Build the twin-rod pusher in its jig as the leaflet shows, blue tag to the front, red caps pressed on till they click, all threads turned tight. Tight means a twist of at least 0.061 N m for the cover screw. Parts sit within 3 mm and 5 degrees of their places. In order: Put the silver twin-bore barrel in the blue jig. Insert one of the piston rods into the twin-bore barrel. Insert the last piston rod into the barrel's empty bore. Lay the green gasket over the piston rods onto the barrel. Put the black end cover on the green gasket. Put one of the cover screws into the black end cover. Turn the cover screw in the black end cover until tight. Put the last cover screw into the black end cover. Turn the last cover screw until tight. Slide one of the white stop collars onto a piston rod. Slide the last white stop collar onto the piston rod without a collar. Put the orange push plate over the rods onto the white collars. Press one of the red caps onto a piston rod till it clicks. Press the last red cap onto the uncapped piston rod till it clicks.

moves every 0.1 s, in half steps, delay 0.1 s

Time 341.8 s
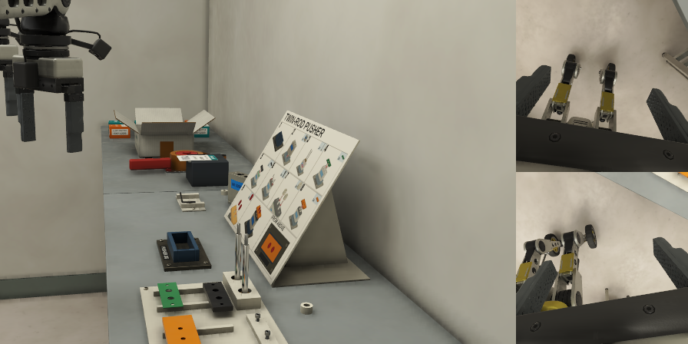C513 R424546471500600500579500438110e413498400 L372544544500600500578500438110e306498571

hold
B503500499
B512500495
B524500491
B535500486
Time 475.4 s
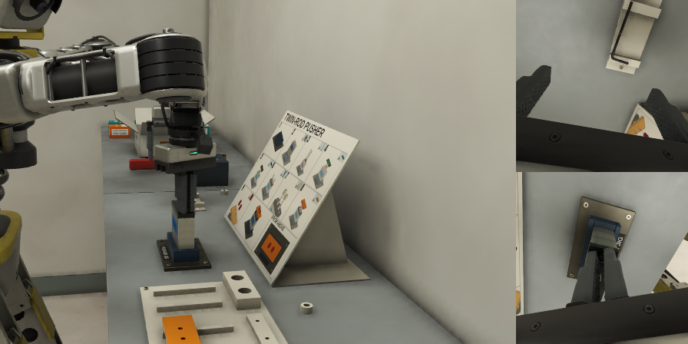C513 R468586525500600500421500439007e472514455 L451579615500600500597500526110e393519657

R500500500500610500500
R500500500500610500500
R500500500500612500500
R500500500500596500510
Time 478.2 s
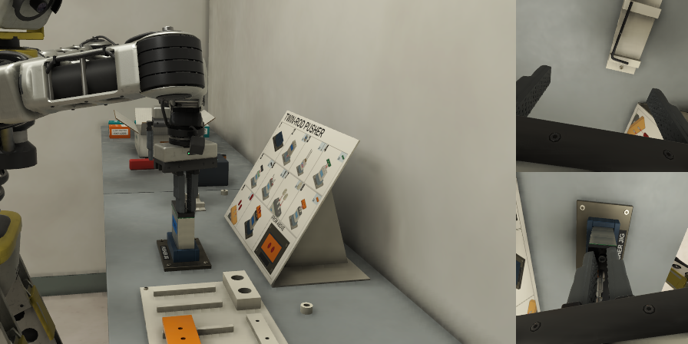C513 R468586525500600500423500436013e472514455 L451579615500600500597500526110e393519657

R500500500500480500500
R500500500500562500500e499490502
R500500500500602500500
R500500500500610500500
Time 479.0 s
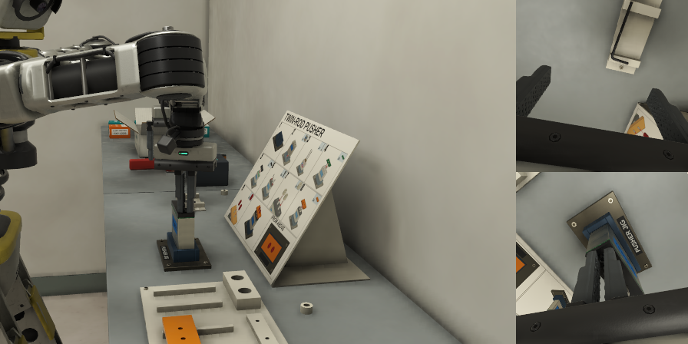C513 R468586525500600500401500516007e472513455 L451579615500600500597500526110e393519657

R500500500500520500506
R500500500500438500500
R500500500500398500500
R500500500500390500500e500500500
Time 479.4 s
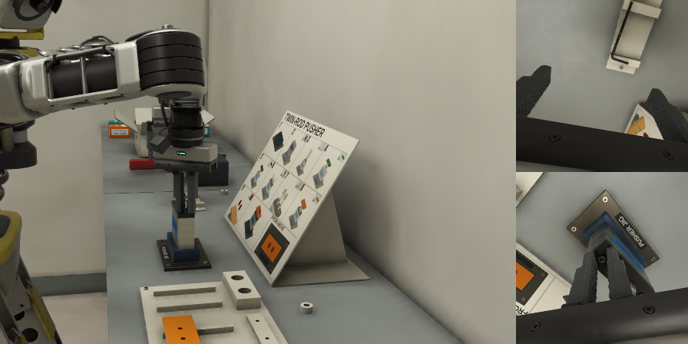C513 R468586525500600500401500513013e471513455 L451579615500600500597500526110e393519657

R500500500500388500500
R500500500500388500500
R500500500500390500500
R501500498500404500487
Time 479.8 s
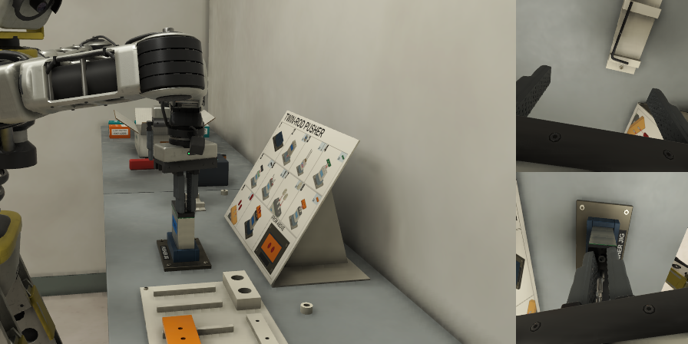C513 R468586525500600500423500436013e472514455 L451579615500600500597500526110e393519657

R500500500500480500500e500498500
R500500500500562500500
R500500500500602500500
R500500500500610500500e499490502
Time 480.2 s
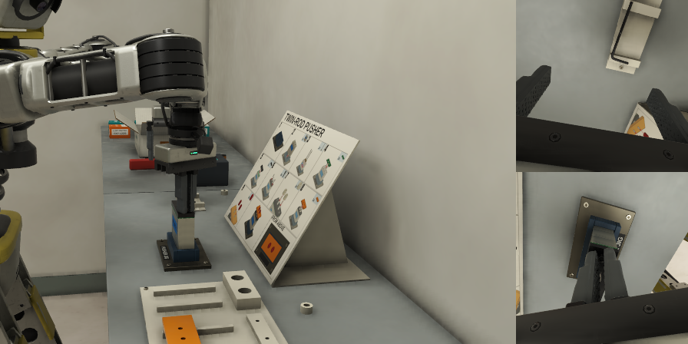C513 R468586525500600500421500439007e472514455 L451579615500600500597500526110e393519657

R500500500500612500500
R500500500500612500500
R500500500500610500500
R500500500500596500510e499492504
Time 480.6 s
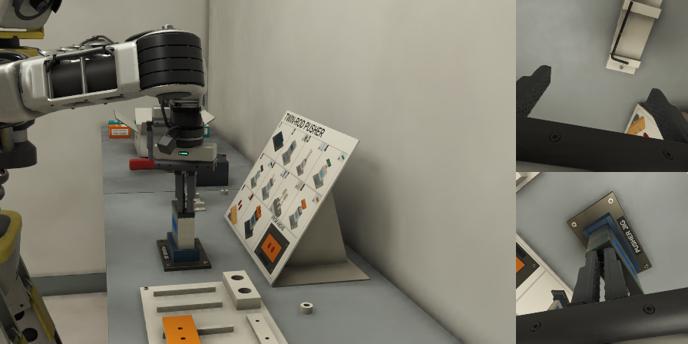C513 R468586525500600500401500516007e472513455 L451579615500600500597500526110e393519657

R500500500500520500505
R500500500500438500500
R500500500500398500500
R500500500500390500500e500504500
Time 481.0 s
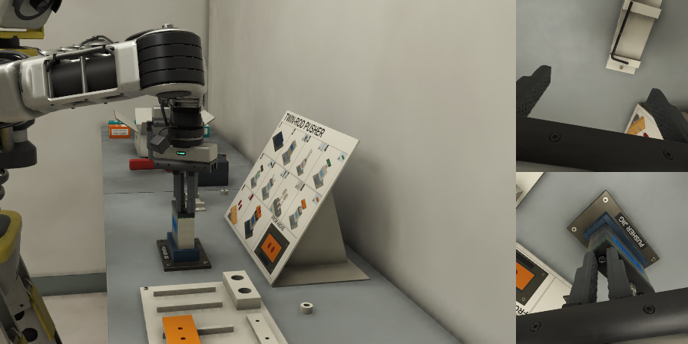C513 R468586525500600500401500513012e471513455 L451579615500600500597500526110e393519657

R500500500500388500500
R500500500500388500500
R500500500500390500500
R500500500500404500488e500500503
